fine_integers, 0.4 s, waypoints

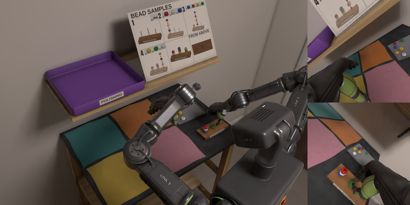R 406 -353 66, 0 0 -100, 100 0 0, 18, tips 15 23 125, 15 71 126, 7 43 72, -10 41 63, -22 40 57. L 488 -62 234, 0 0 -100, -100 0 0, 96, tips 15 12 123, 21 -106 124, 4 -106 125, -13 -107 122, -28 -104 102. Base. Camera -127 656 1119, 53 -55 -65, -71 -70 2
40595,-35271,6611,-22174,-22169,14,1848,1510,2327,12452,1536,7065,12580,655,4284,7226,-985,4112,6319,-2204,4016,5697,48794,-6165,23360,-22214,22214,39,9600,1502,1196,12309,2112,-10565,12424,394,-10618,12530,-1257,-10691,12154,-2817,-10438,10221,0,0,0

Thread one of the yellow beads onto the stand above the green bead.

40540,-35265,6793,-22173,-22168,13,1839,1493,2344,12451,1567,7085,12579,651,4329,7403,-980,4012,6582,-2121,3930,5944,48755,-6186,23375,-22208,22222,15,9600,1502,1196,12309,2112,-10565,12424,394,-10618,12530,-1257,-10691,12154,-2817,-10438,10221,0,0,0
